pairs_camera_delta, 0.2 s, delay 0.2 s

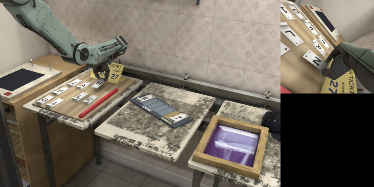R -221 -93 1784, 3 79 61, -91 -22 34, 13, tips 19 33 149, 21 77 150, 8 52 79, -13 50 70. Base. Camera 800, 1 -89 -46

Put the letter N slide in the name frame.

position x=+3 y=-4 z=-5 rotation rx=+0.0 ry=+1.9 rz=+0.9 grip=-13 thumb thumb_x=+1 thumb_y=+9 thumb_z=-2 index index_x=+1 index_y=-8 index_z=-2 middle middle_x=+0 middle_y=+1 middle_z=-2 ring ring_x=+0 ring_y=+0 ring_z=+0 | base forward=+0 left=+0 turn_left=+0.0
